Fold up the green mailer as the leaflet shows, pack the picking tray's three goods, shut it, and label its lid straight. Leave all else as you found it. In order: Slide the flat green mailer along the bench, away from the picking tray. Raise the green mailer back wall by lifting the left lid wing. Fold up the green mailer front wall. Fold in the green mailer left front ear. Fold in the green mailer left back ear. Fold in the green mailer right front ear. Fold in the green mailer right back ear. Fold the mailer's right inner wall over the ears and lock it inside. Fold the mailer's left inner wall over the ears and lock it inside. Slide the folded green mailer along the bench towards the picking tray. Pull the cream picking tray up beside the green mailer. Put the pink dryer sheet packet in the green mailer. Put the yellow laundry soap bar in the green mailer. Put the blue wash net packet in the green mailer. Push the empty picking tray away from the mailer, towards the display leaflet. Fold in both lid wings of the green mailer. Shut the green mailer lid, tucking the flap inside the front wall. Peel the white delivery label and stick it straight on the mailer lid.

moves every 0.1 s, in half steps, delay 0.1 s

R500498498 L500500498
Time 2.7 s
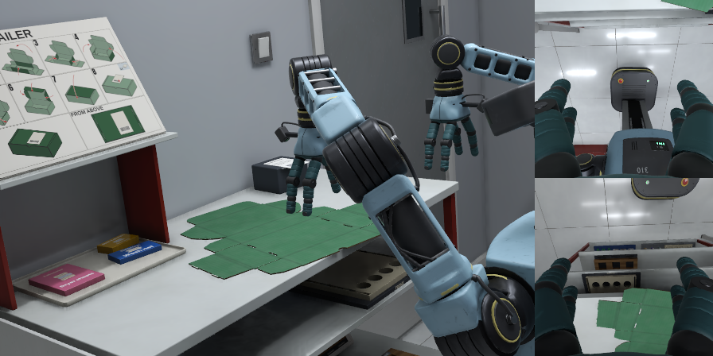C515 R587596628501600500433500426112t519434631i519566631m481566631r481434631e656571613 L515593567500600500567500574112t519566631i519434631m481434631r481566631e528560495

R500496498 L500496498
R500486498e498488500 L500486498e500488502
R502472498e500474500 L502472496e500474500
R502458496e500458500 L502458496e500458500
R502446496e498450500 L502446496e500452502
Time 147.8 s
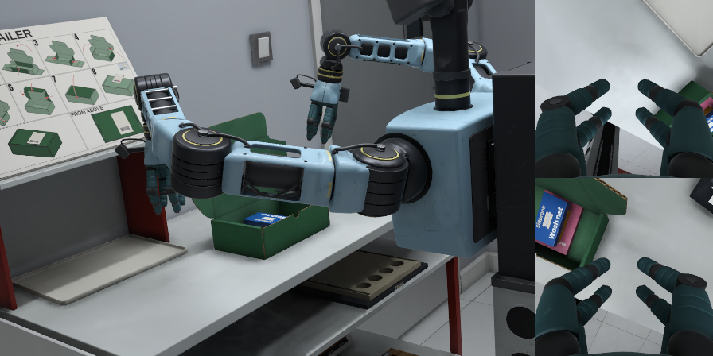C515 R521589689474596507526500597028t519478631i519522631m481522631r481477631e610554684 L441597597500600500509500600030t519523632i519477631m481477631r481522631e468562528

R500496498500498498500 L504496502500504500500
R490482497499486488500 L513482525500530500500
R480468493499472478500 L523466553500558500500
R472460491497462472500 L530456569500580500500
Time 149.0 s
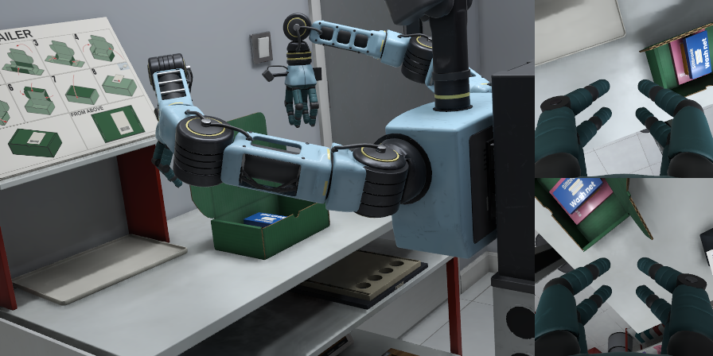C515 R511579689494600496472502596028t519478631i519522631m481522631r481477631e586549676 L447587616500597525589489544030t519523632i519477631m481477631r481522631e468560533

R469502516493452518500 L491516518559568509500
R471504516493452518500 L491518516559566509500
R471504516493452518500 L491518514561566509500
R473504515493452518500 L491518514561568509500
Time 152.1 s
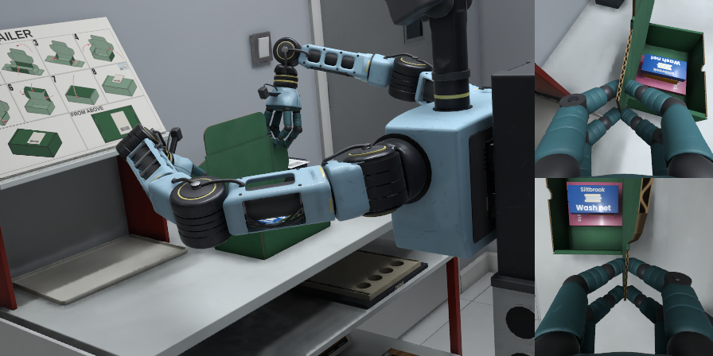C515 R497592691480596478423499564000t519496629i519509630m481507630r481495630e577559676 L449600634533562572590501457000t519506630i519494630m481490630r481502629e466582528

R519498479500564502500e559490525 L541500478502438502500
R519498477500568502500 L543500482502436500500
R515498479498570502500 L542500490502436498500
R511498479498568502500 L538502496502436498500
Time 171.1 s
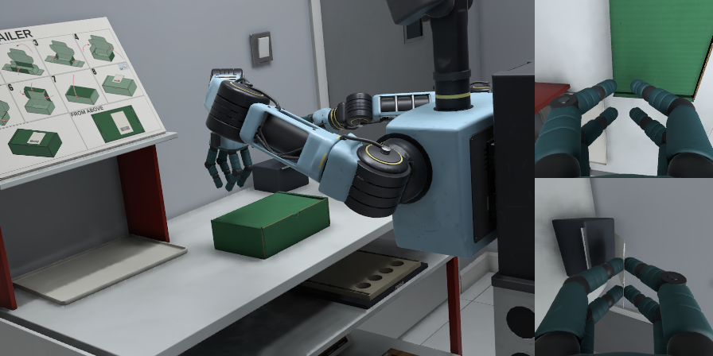C515 R513599741436536567475407526000t518494631i519507632m481506630r481493631e623581687 L467601645490599509575513435014t519515631i519485631m481485631r481515631e482550564

R494498424500498500500
R488498380500496500500
R485498359498494500500
R484498353498494498500
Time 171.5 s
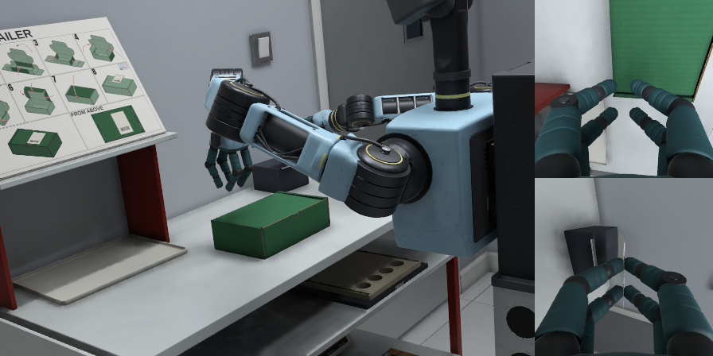C515 R512599728435536567475407526000t518494631i519507632m481506630r481493631e624581687 L468601645490599509575513435014t519515631i519485631m481485631r481515631e482550564

R485500355
R485500355500496498500
R485500355500494500500m500497499e450500507
R484498353500494500500e436504505
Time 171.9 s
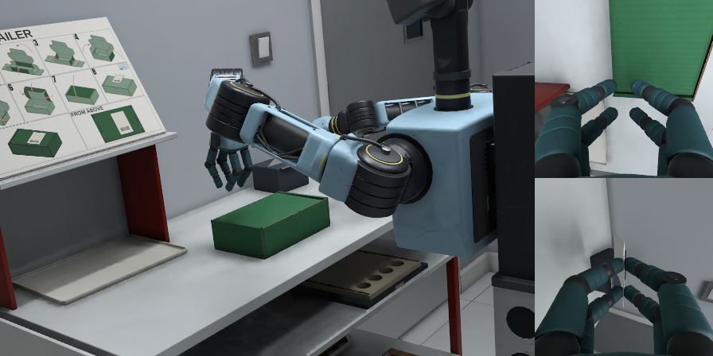C515 R509599705433537565474407526000t518494631i519507632m481506630r481493631e621582687 L467601645490599509575513435014t519515631i519485631m481485631r481515631e482550564

R484500353498494500500e420502502
R478502353498496498500e404510501
R473506355
R465510358500498498500e365496479
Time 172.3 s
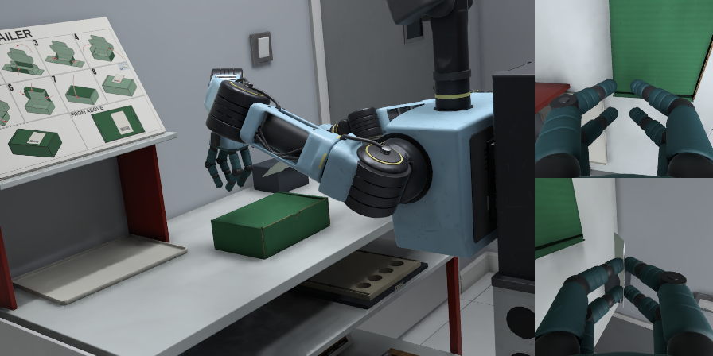C515 R507599680431537562473407525000t518494631i519507632m481506631r481493631e608583688 L468601645490599509575513435014t519515631i519485631m481485631r481515631e482550564

R457514360e356466467
R460522380e372452460
R471534409e406458465
R487540445e443472473 L514504507500502498500
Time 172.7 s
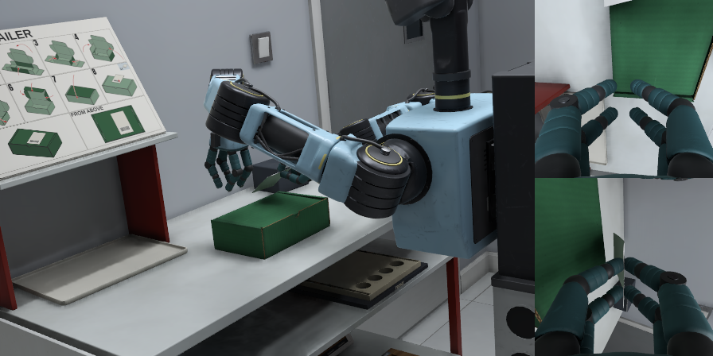C515 R499602654431538562472407525000t518494631i519507632m481506631r481493631e581577681 L467601645490599509575513435014t519515631i519485631m481485631r481515631e482550564

R501536472e471488483 L535514528496502496500
R507530486e488492493 L554522545494502494500
R512526491e496496498 L563526555494500492500
R512524493496500496500e496490496 L565530555494500492500
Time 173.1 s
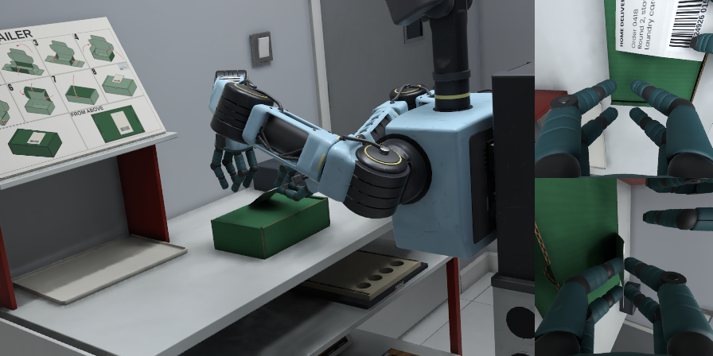C515 R499608649431538562472407525000t518494631i519507632m481506631r481493631e577576679 L472603649492599507574510434014t519515631i519485631m481485631r481515631e485552569

R510522492496500494500e498488500 L563532551494500492500
R506520492492500492500e498488498 L554538543496502494500
R506518494489500489500e500488498 L542544532
R504514496489500489500e504490502 L527548519
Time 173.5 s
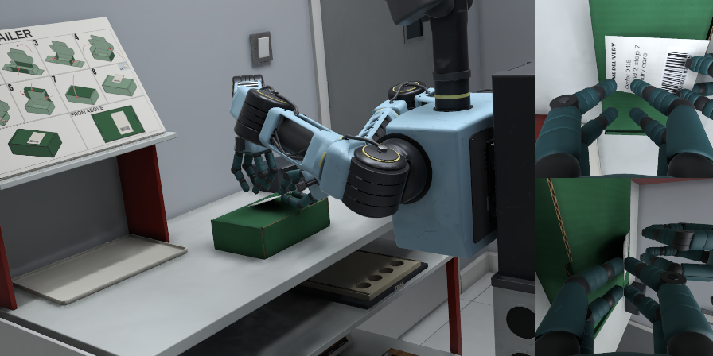C515 R500613648432542560469409528000t518494631i519507632m481506631r481493631e576573678 L483610659498600502575503433014t519515631i519485631m481485631r481515631e495559582

Re504492502 L514546507500500500500
L504538500
L502530498
L500520498
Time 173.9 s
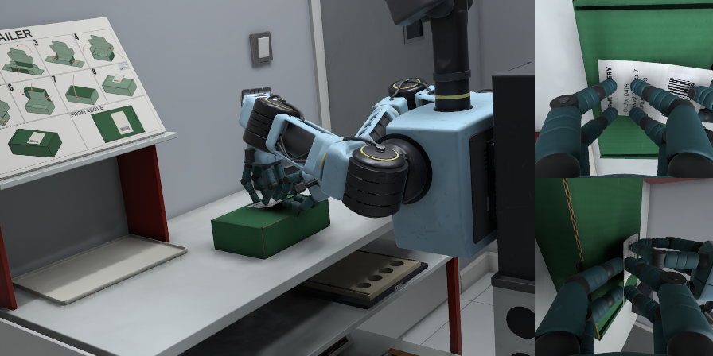C515 R501615648434547559465412531000t518494631i519507632m481506631r481493631e576572678 L486618661498600502575503433014t519514631i519485631m481485631r481514630e496562584

Lr500501501
Lt500502501
Lt500503501r500502502
hold
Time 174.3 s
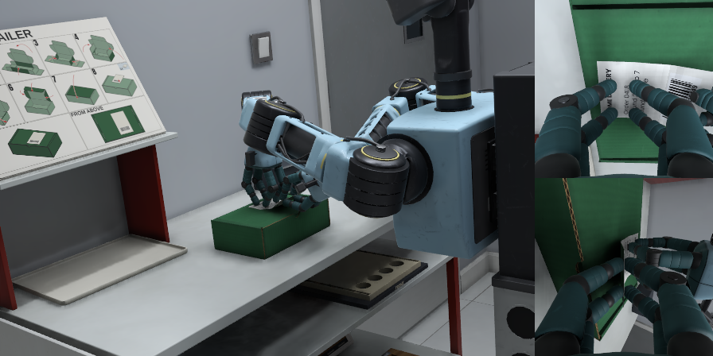C515 R501615648434547559465412531000t518494632i519507632m481506631r481493631e576572678 L486618661498600502575503433013t519513630i519485631m481485631r481514630e496562584

hold
Rt500502499i500496498m500498499r500502499 Lt500503501r500503502
R500494498498500498500t499500500i500499500m500499500r500499500e500482498 Lt500504502
R500492498t500498500i500502500m500502500r500498500e500478498
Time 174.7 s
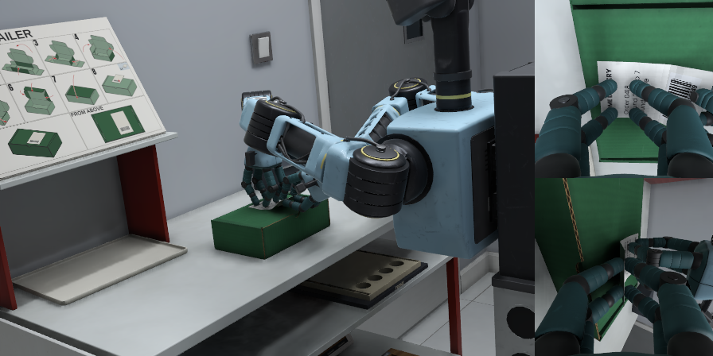C515 R501615648434547559465412531000t518493632i519507632m481506631r481492631e576572678 L486618661498600502575503434013t519514630i519485631m481485631r481514630e496562584

R500492498498500498500t500496500i500505500m500505500r500496500e502474500 Lr500503502
R502492498498500498500t501490499i500511500m500511500r500490500e504482502 Lt500504502
R500492498498500496500t501485498i500515499m500514500r500485499 Lr500503502
R500492498496500496500t501486497i500511499r500485498
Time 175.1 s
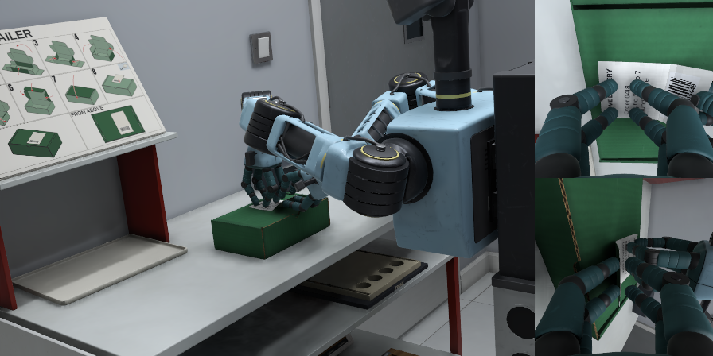C515 R500614648435549558464413533008t518486632i519511632m481511631r481486632e576569678 L486618661498600502575503433013t519514631i519485631m481485631r481514631e496562584

Rr500488498 Lr500503502
R502492496498498498500 Lt500505501
R504492494498498496500t500502499i500496499m500496499r500505499 Lt500505501
R504490494t500505500m500494499r500509499 Lr500503502
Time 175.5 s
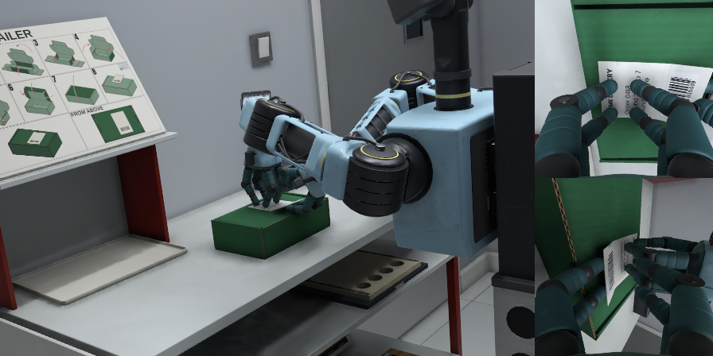C515 R500613648436551557462414534032t519472630i519520630m481521631r481471630e577568678 L486618661498600502575502433013t519515631i519486631m481485631r481515631e496562584

R504492494496500496500i500495499
Lt500504502
hold
Rt500502500i500498500r500504499
